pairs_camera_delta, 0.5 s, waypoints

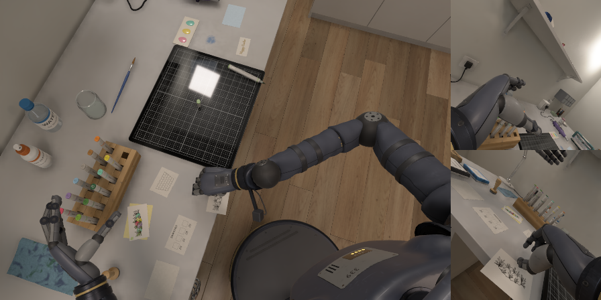R -67 129 862, -39 31 87, -92 -8 -38, 13, tips 15 27 124, 16 67 125, 7 43 74, -10 40 66, -21 39 59. L -281 120 583, 20 -89 40, 93 30 21, 96, tips 15 12 123, 21 -106 124, 4 -106 125, -13 -107 122, -28 -104 102. Camera 881, 2 -32 -95

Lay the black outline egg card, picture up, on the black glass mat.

R: position x=+3 y=+1 z=-2 rotation rx=-0.5 ry=-0.1 rz=+0.0 grip=+10 thumb thumb_x=+0 thumb_y=-9 thumb_z=+2 index index_x=+0 index_y=+0 index_z=+0 middle middle_x=+0 middle_y=+0 middle_z=+0 ring ring_x=+0 ring_y=+0 ring_z=-1 little little_x=+0 little_y=+0 little_z=+0 | L: position x=+0 y=+0 z=+0
